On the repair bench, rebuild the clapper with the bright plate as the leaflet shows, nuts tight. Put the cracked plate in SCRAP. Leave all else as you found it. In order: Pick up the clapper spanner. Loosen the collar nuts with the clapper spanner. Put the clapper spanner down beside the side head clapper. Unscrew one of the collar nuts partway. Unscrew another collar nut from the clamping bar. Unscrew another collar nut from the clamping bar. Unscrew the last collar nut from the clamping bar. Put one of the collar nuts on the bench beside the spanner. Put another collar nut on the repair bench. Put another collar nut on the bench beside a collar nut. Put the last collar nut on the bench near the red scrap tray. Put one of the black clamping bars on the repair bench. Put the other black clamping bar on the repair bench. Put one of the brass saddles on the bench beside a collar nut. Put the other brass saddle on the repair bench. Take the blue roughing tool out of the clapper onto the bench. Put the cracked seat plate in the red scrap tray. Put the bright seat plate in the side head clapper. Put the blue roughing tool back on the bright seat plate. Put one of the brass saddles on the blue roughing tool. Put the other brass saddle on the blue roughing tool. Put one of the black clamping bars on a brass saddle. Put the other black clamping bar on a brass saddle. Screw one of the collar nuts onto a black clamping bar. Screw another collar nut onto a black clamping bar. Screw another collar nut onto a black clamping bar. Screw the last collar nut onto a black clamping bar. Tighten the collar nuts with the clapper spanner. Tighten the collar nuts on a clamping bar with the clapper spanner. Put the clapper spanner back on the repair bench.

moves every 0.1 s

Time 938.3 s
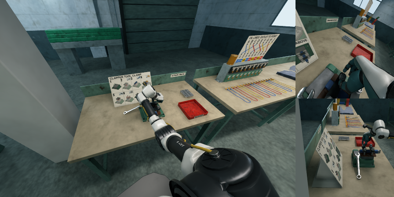C540 R519644405488597521588501548015t515526624i515568625m507543574r490540566l479539559e522614308

R499498497500520499500
hold
R501498497499501500500
hold
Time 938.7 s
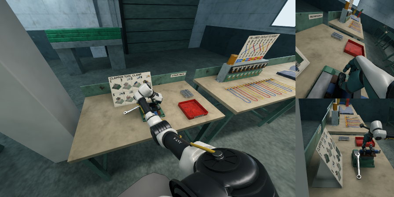C540 R519644405494597524597500523015t515526624i515568625m507544574r490540566l479539559e518610310

hold
Rt500504500i500496500
R499498499
Rt500504500i500496500
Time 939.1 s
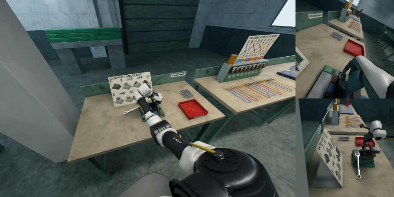C540 R519644405495597523597500523011t515529624i516565625m507544574r490540566l479539559e518610311

Rt500504500i500496500
Ri500496500
Rt499503500i500495500
Rt500503499i500496499
Rt501509497i502491497m500500497r500501498l500500498
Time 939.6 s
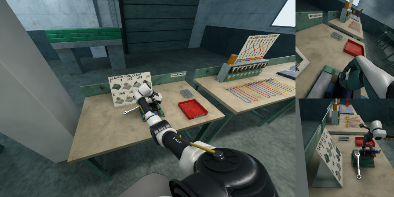C540 R519644405495597523597500523006t515531624i515562625m507544574r490540565l479539559e518610311

Rt501515495i502485494r500500497
Ri502486495m500500497l501500497
R500498499500492500500t501515495i502486495m500500497r500500497
R501498499499471500500m500500497r500500497l501500498
R502498500498452500500m500500497l500500498
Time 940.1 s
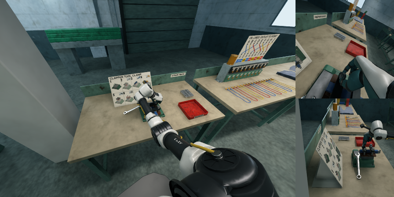C540 R519644405491597521593500537005t515533624i515561625m507544569r491540562l480539556e521613309

R502497501497442498500t501514496m500500497r500500497l500500498
R501497501496440495500
R499497502496441492500m500500497r499500497l500500498
R498497501497441490500
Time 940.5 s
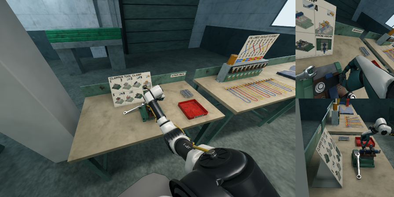C540 R518644405486599506540500592005t516532624i515561625m507544566r491540559l479539554e537618305

R498497501498441488500m500500497r500501498l500501498
R498497500501443488500
R498497499503445488500
R498498498505446489500t500515495m500501499r499502499l500501499
